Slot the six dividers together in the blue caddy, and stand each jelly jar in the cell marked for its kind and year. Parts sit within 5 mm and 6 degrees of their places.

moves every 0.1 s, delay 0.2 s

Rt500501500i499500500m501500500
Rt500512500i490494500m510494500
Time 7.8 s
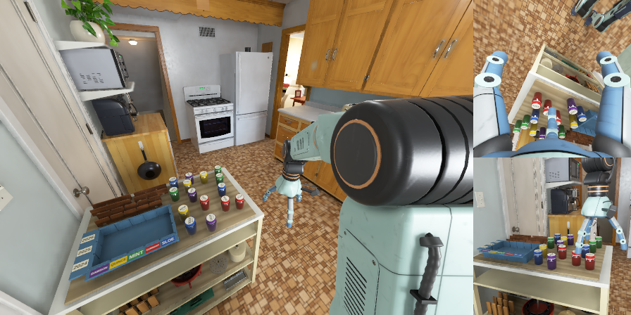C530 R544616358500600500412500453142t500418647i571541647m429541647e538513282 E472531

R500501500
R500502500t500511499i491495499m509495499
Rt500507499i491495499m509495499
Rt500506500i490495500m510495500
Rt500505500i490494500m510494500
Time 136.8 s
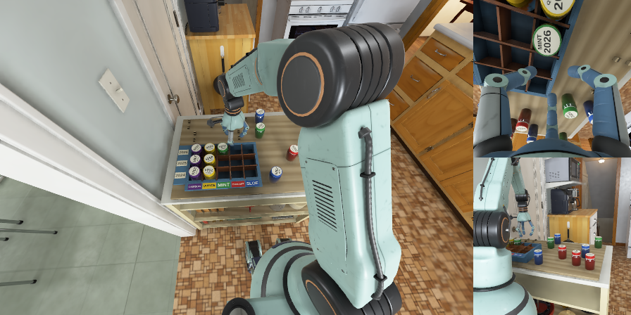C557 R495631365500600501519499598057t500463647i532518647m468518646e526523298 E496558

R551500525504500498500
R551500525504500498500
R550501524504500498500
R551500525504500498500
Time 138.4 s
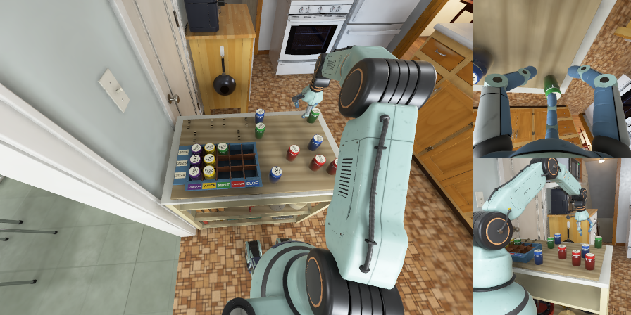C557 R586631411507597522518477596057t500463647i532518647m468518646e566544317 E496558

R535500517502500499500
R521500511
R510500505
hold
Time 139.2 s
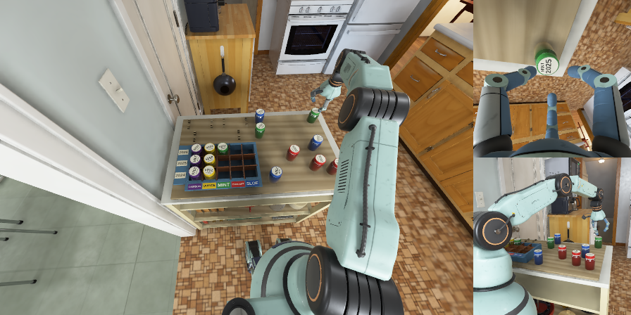C557 R605631420508596525518474595057t500463647i532518647m468518646e574559322 E496558

R499514501
R499528501501500500500t500505500i496498500m504498500
R499531501
R500524500t500505500i496498500m504498500
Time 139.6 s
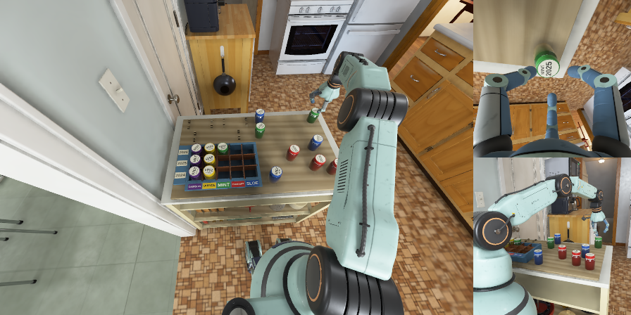C557 R604637420508596526518473595056t500464647i532518647m469518646e574560323 E496558

R500514499t500499500i496498500m504498500
Rt500499500i496498500m504498500
Ri496497500m504498500
Ri499499500m500499500
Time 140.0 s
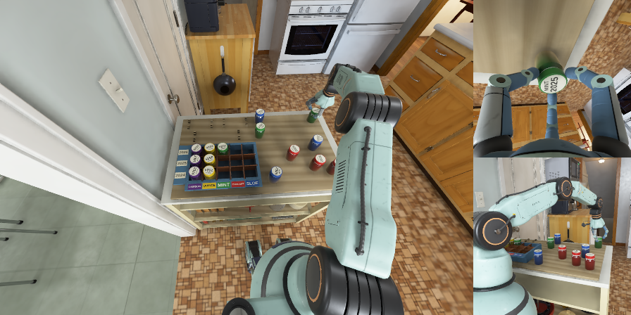C557 R604643420508596526518473595047t500467647i527516647m474515647e574562324 E496558

R500500500t500509497i490494496m510494496
Rt500517494i480488490m520489490
R500498500t500522491i473485485m527485485
R500486500t500521492i474485486m526486486
R499472500i474486487m525486487
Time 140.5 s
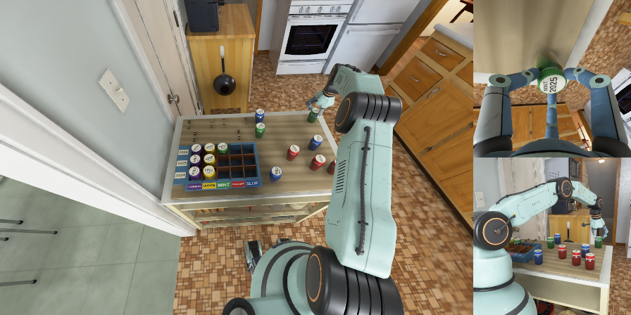C557 R604643420508596526518473595042t500469646i525514646m476513645e574562324 E496558

R497459499
R493453496
R481458488
R469469480499500500500
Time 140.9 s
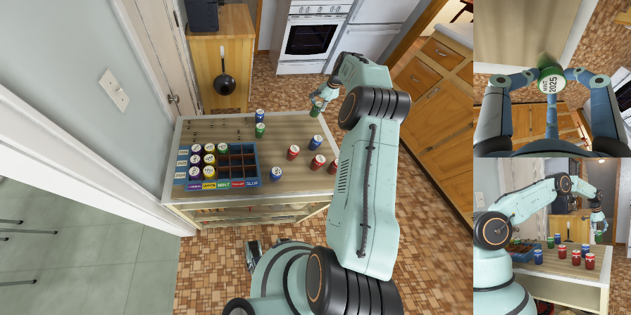C557 R603627420508596526518473595042t500469646i525514645m476513645e573555321 E496558

R460481474
R456493472
R456498472499500501500
R456499472
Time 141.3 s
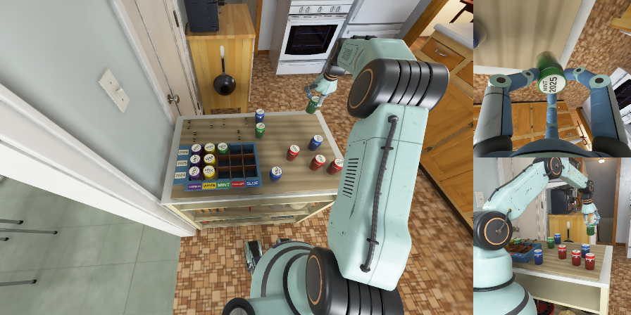C557 R587619409508596526518473595042t500469646i525514645m476513645e563535312 E496558

R455499472
R454499471498500500500
R455499472
R454499472
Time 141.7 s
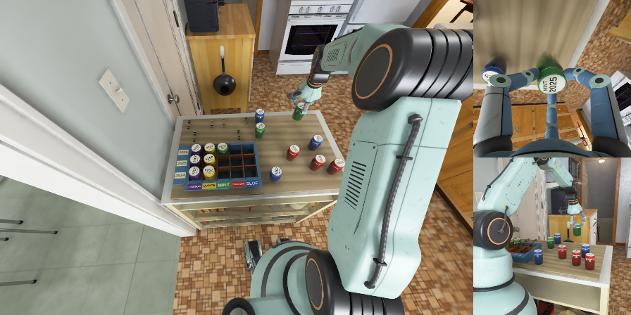C557 R567619397508597525518474595042t500469646i525514645m476513645e554523302 E496558

R455499472499500501500
R456499472
R455499472
R454499471499500501500
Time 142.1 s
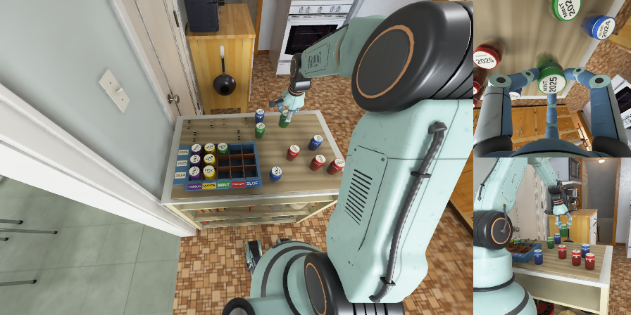C557 R548619384508597524518475595042t500469646i525514645m476513645e546516294 E496558

R456499472
R455500472498500501500
R455500472
R454500471
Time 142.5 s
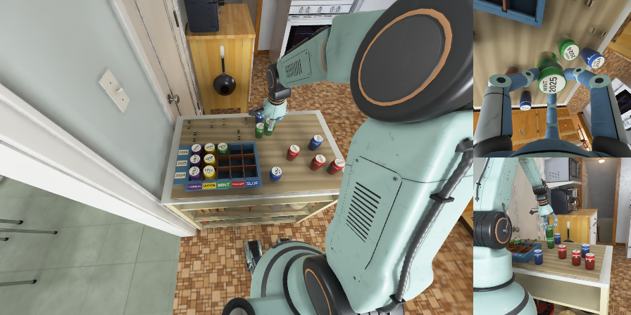C557 R528619372507597523518476595042t500469646i525514645m476513645e540512286 E496558

R455499471
R455499471
R456499473
R455500472498499501500
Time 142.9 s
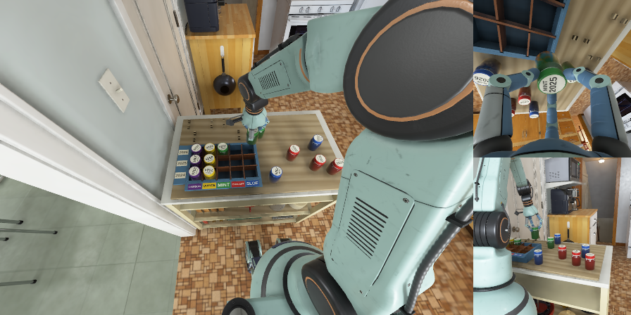C557 R508619359507597523518476595042t500469646i525514645m476513645e535509280 E496558

R456501472
R457503473
R462510476
R470518481
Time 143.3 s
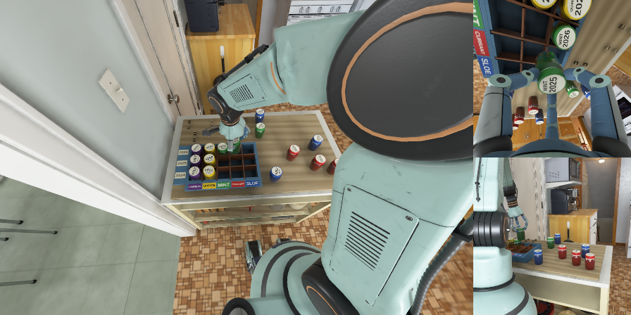C557 R491619348507597522518478596042t500469646i525514645m476513645e530509278 E496558

R483519489
R495515496
R500508500
hold
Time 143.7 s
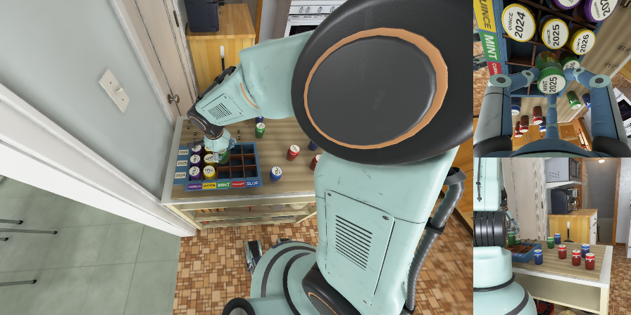C557 R481627341507597521518478596042t500469646i525514645m476513645e523511279 E496558

hold
Ri475486488m524487488
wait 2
R501503501500501500500
R502507501
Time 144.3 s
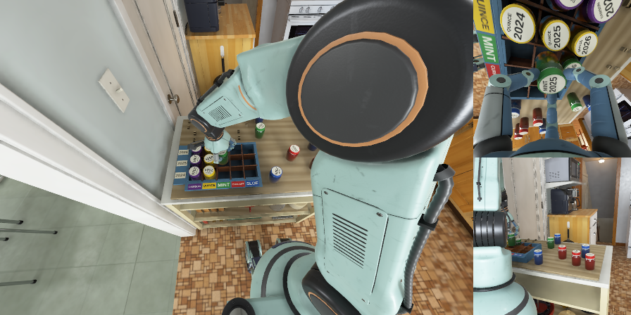C557 R481627341506598521518478596042t500470646i525514646m476513645e523512279 E496558

R502510501
R500511501
R500516500
R500520499
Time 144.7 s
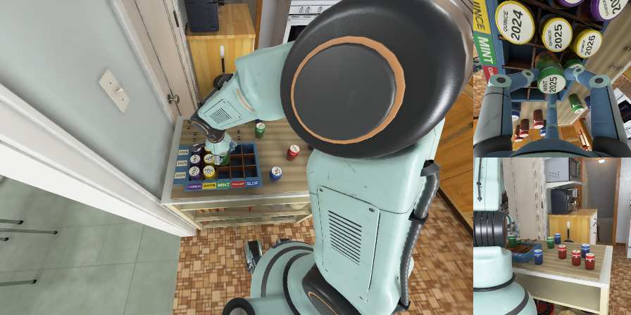C557 R481632342506598521518478596042t500470646i525514646m476514645e522513282 E496558

R500520500
R500516500
R500511500
R500506500
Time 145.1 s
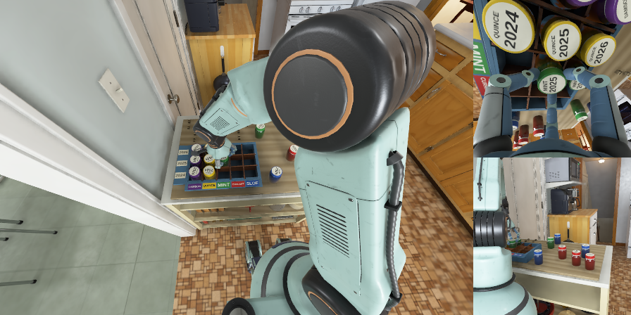C557 R481640342506598521518478596042t500470646i525514646m476514645e519516285 E496558

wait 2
Rt500511496i487492495m513493495
R500500500t500499500i499500500m501500500
R500499500t500498500i502501500m498501500
R500497500t500496500i503502500m497502500
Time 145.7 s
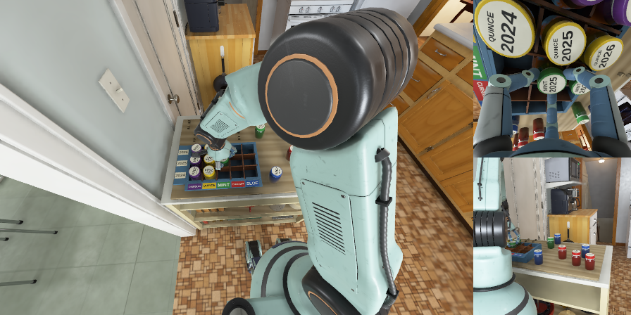C557 R481641342506598521518478596042t500469646i525514646m476514645e518517286 E496558

R501488501m497502500
R505480505t500498500i502501500m498501500
R516480516498500500500i503502500m497502500
R526486528497500501500
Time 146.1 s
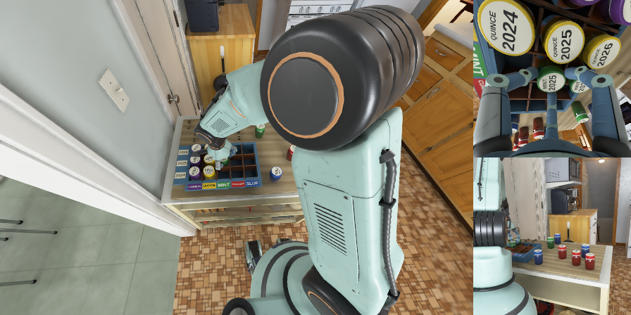C557 R482638342506598521518478596050t500465646i528516646m472516646e521515284 E496558

R532492535496500501500
R533497537495500501500m498501501
R535500538495500501500t500499501
R535500537496500501500i501500501m499501501
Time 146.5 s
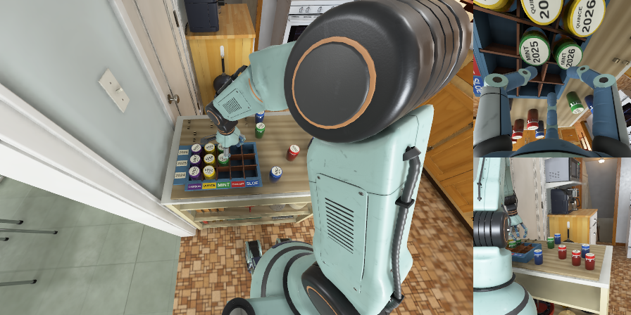C557 R493632354505599516519483597054t500464646i531518646m470517646e526516289 E496558

R534501536495500501500
R534501536495500501500
R535501537495500502500
R534500537496500502500
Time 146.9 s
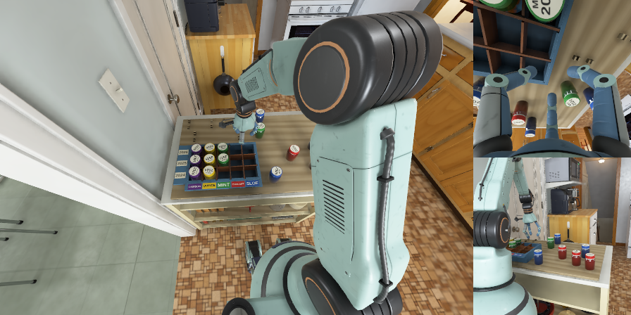C557 R508632371503600508519492598057t500463647i532518647m469518647e532523300 E496558

R532500535496500501500
R529500530497500500500
R521501522
R513501514500500500500
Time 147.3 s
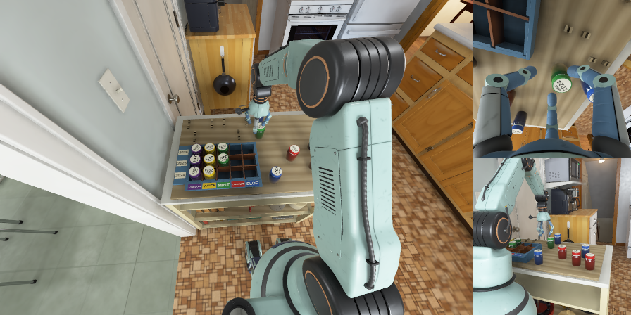C557 R522632386500600501519499598057t500463647i532518647m469518647e538533310 E496558

R506500506
hold
hold
R499500500
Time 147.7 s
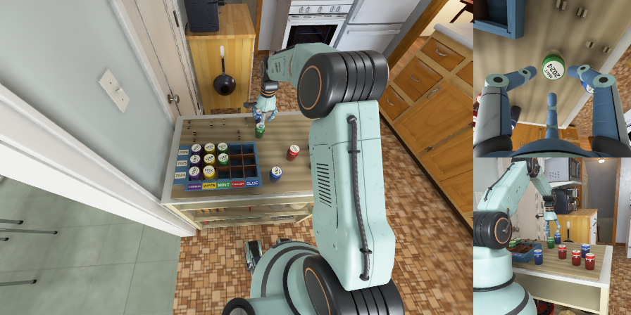C557 R527633391500600500519500598057t500463647i532518647m469518647e539536313 E496558

hold
hold
hold
R499512501
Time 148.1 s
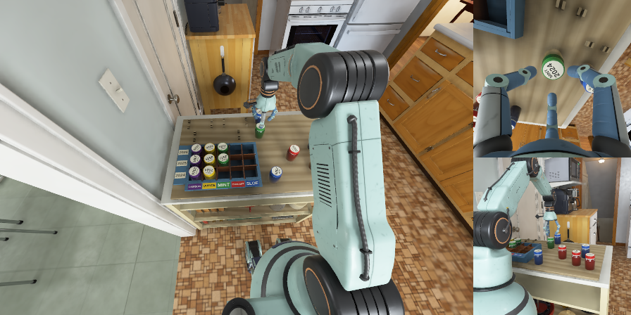C557 R527633391500600500519500598057t500463647i532518647m469518647e539535313 E496558

R498523502t500506500i495497500m505497500
R498525501
R499520500t500506500i495497500
R500512500t500506500i495497500m505497500
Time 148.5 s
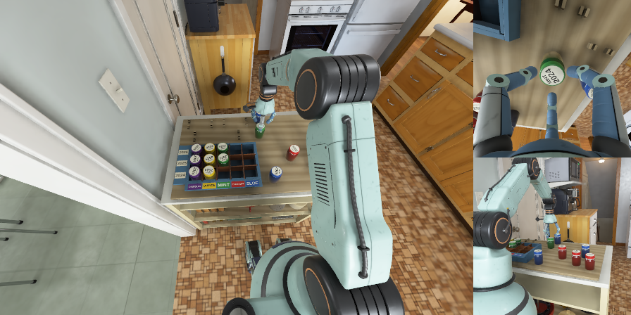C557 R526640392500600500519500598049t500468647i529516647m472516647e538539315 E496558

Rt500501500i495497500m505497500
Rt500502499i498499499m501499499
Rt500510496i488494495m510494495
Rt500519493i479488489m520488490
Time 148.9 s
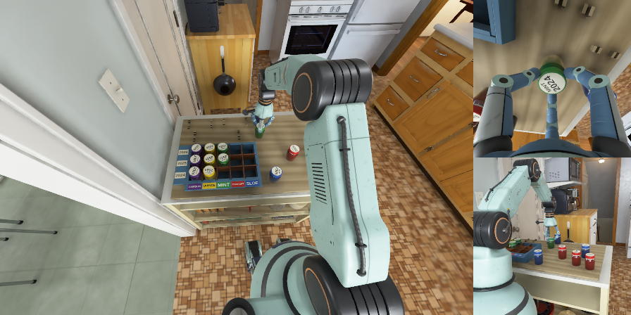C557 R526643392500600500519500598044t500469647i526515648m474515647e538540316 E496558

Rt500524490i472484485m527485486
R500497500m527485486
R500486500
R500472499
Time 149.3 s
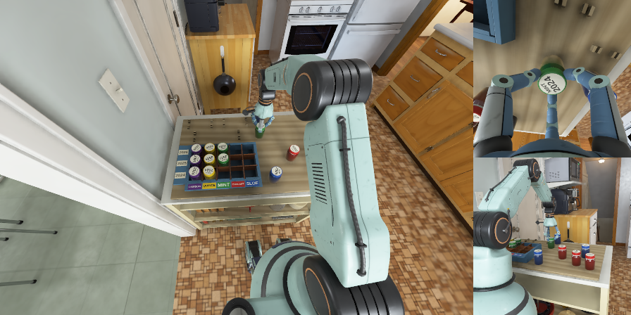C557 R526643392500600500519500598041t500472646i524515646m475515646e538540316 E496558

R498459497i474483485
R495451493
R487458481
R478469469
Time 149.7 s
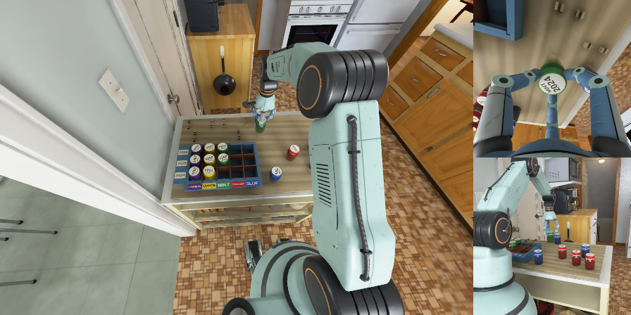C557 R525629391500600500519500598041t500472646i525515646m476515646e539535312 E496558

R472483461
R470493457
R469498455
R470499456
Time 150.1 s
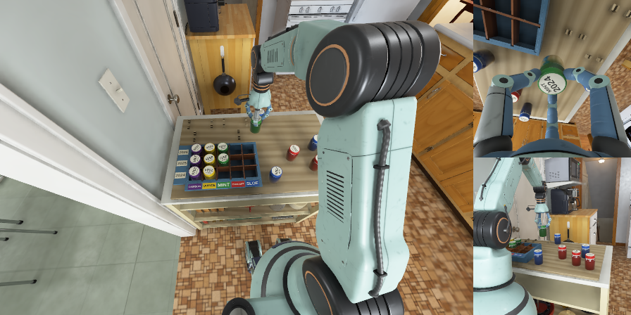C557 R514618374500600501519499598041t500472646i525514646m476515646e535520297 E496558

R470500456
R470499457
R470499457
R470499456
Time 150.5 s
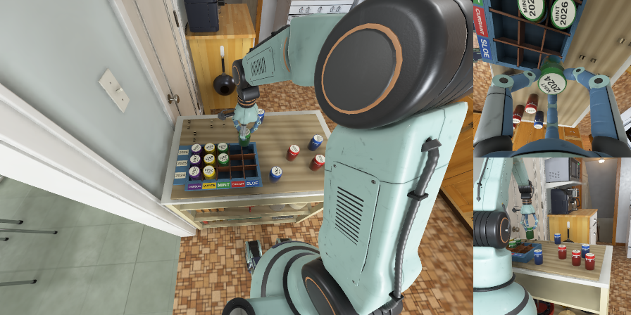C557 R501618355500600501519499598041t500472646i525514646m476515646e532513286 E496558

R469500455
R470502457
R474510462
R479518469m525484486
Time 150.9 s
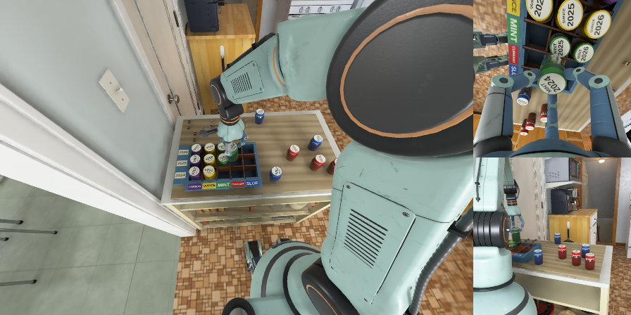C557 R488619336501600501519499598041t500472646i525514646m476515646e530508277 E496558

R488519484
R496515496
R500508500
hold
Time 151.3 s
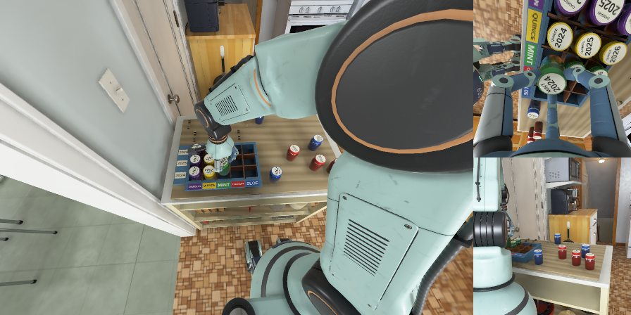C557 R482626327500600500519499598041t500472646i525514646m476514646e527509277 E496558

hold
hold
hold
R499503500499500500500
R499507499
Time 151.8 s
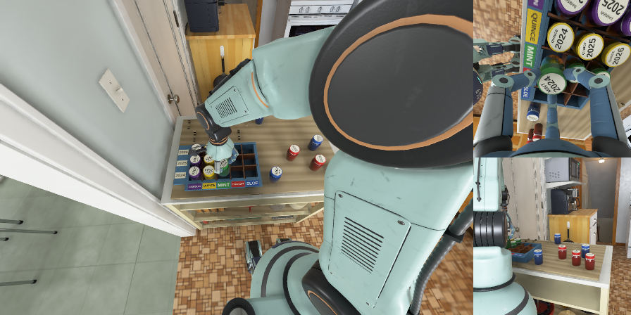C557 R482627327500600500519500598041t500472646i525514646m476514646e527509277 E496558

R499510500499500500500
R500512500
R500517500
R500520500
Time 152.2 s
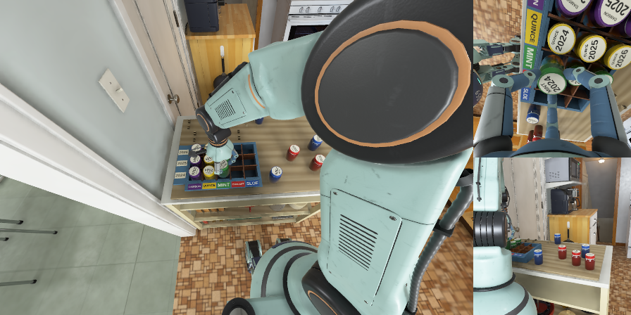C557 R482631327500600499519501598041t500472646i525514646m476514646e525511280 E496558

R500519500i474482485m525484486
R500516500
R501511499
R500505500
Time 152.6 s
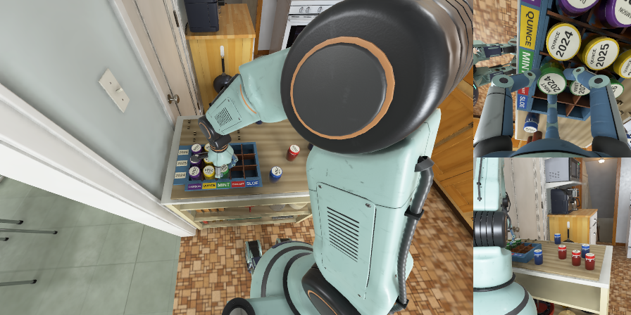C557 R482639327500600499519501598041t500472646i525514646m476514646e522514283 E496558

R500502500
hold
hold
hold
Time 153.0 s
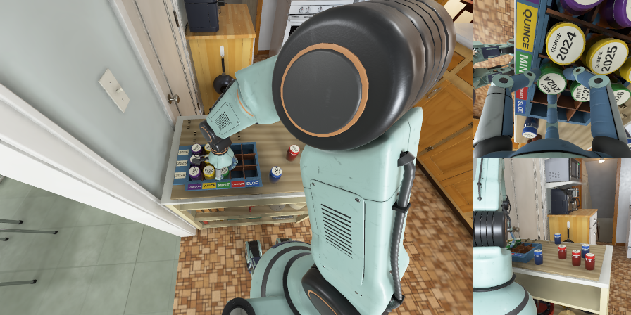C557 R482641327500600499519501598041t500472646i525514646m476514646e521515284 E496558

Rt500512496i486491495m513491495
R500500500t500499500i499500500m501500500
R500499500t500498500i502501500m498501500
R501496500t500496500i503502500m497502500
R503487500t500494500i505503500m495503500
R509479501t500494500i505503500m495503500
R526481504t500497500
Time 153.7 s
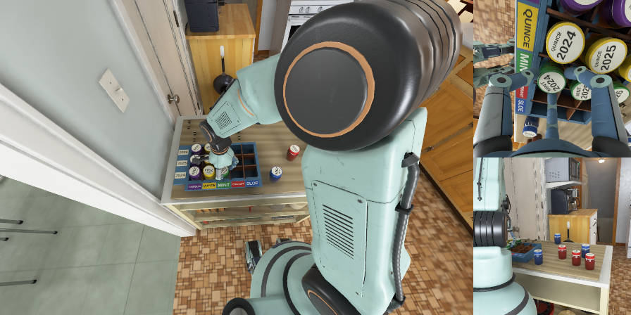C557 R482638327500600499519501598049t500467647i528516647m472516646e523513283 E496558

R543487506
R551494508
R554498508500500500500
R553500507
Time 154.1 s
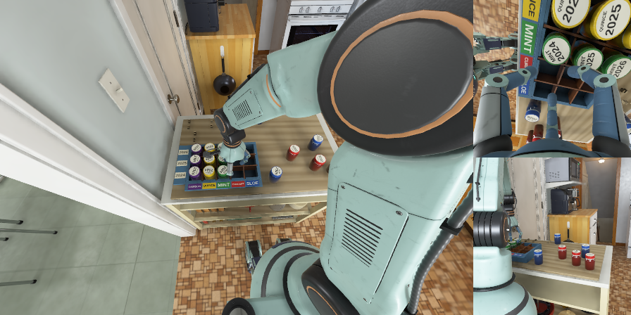C557 R498632329499600499519501598057t500463647i532518647m469518646e532509278 E496558

R552500507
R553500508
R554500508
R553500507
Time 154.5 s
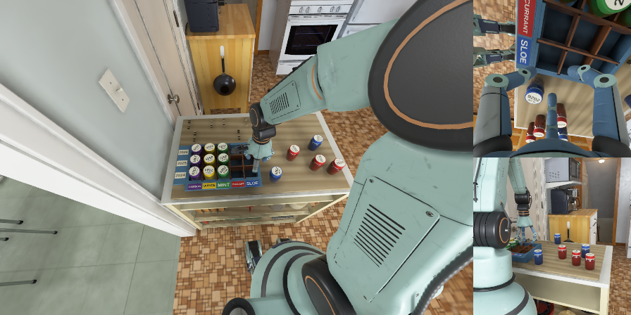C557 R522632333499600499519501598057t500463647i532518647m468518646e541507277 E496558

R553500507
R554501507
R553501508501500499500
R553500508
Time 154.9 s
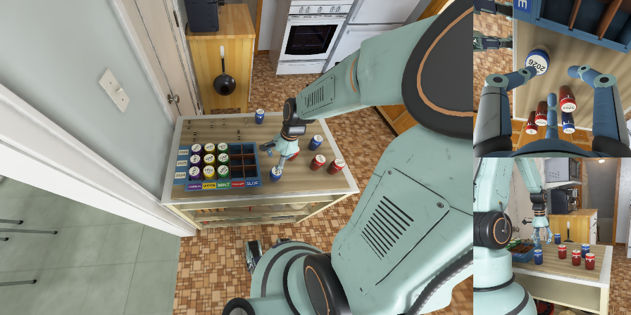C557 R542632336499600499519501598057t500463647i532518647m468518646e546506277 E496558

R554500508
R554501508
R553501508
R551500507
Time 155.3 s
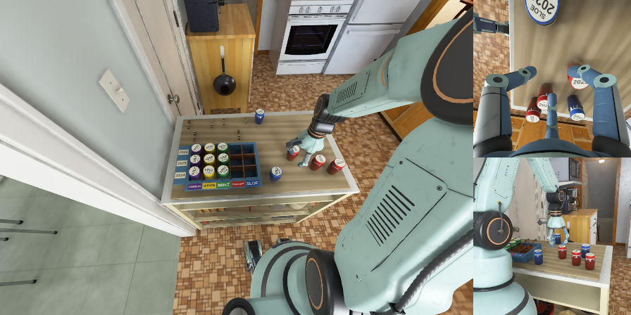C557 R568632340499600500519501598057t500463647i532518647m468518646e555508281 E496558

R546500506
R534501505
R521501504
R510500502
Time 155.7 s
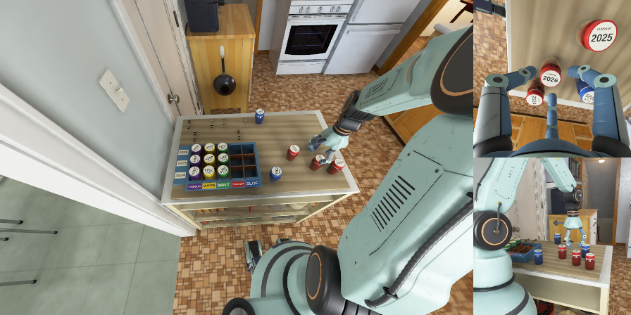C557 R587633342499600500519501598057t500463647i532518647m468518646e562511284 E496558

hold
hold
hold
hold
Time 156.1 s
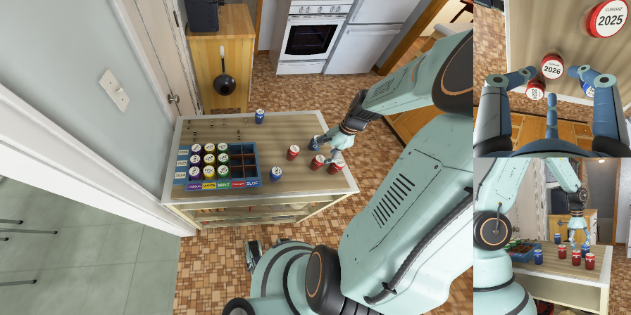C557 R590633343500600500519500598057t500463647i532518647m468518646e563512285 E496558

R499512500
R497524500500500499500t500505500i496498500m504498500
R498526500
R499519500t500505500i496498500m504498500
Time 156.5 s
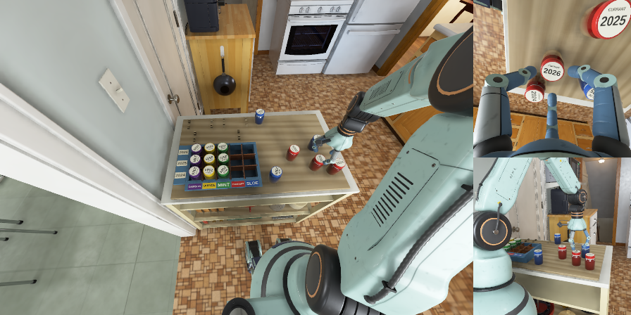C557 R589638343500600500519500598056t500464647i531518647m469518646e564514288 E496558

R500511500501500500500t500505500i496497500m504498500
Rt500505500i496497500m503498500
Rt500500499i496497500m503498500
Rt500499500i500500499m504498501
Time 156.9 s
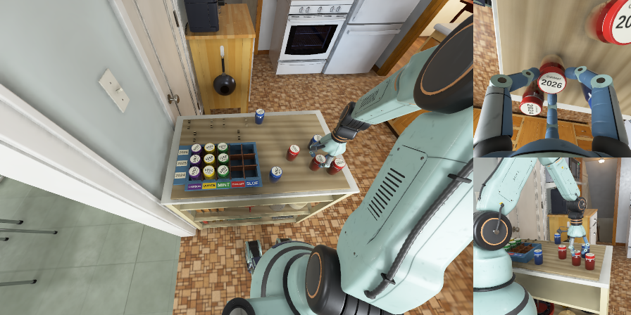C557 R589643343500600500519500598045t500470647i527516647m474516646e565516291 E496558

Rt500507498i494496498m505497498
Rt500516495i484491493m515491493
R500497500t500523491i474485487m524486487
R500485500t500523490i472484485m525485486
R499471500
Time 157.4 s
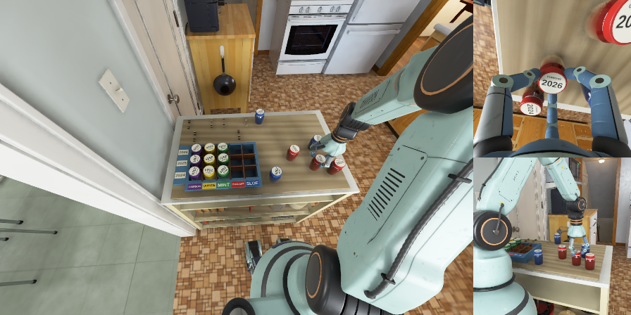C557 R589643343500600500519500598041t500472646i526515646m476514646e565515290 E496558

R496457500
R489450502i474483486
R474458505
R459470507
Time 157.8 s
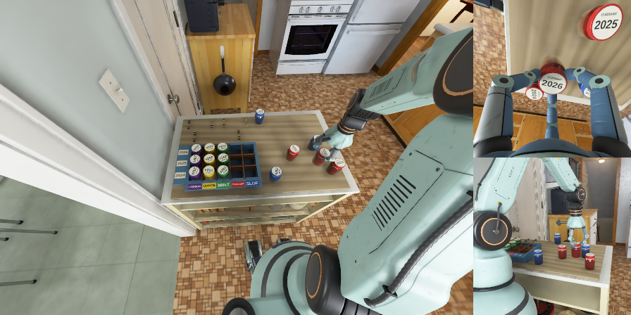C557 R587626343501600501519499598041t500472646i525515646m476514646e560509281 E496558

R450485509
R445494510
R445500509
R444500509
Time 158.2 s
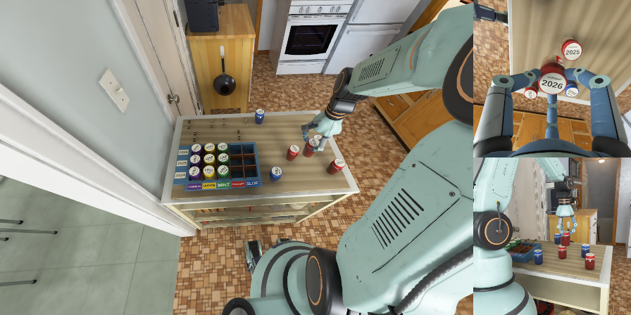C557 R570618346501600500519499598041t500472646i525515646m476514646e554506276 E496558

R445500509
R444500509
R444501510
R444501510
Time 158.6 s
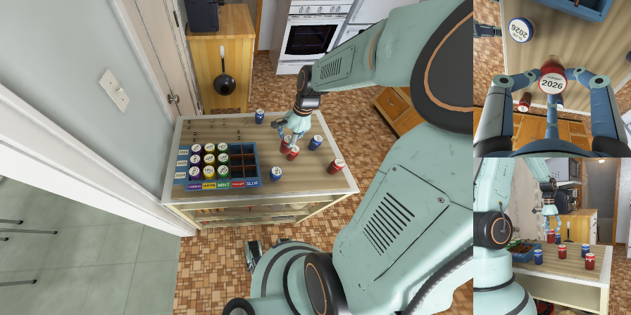C557 R542618350501600500519500598041t500472646i525515646m476514646e546507278 E496558

R443500509
R444500509
R444501510
R446503509
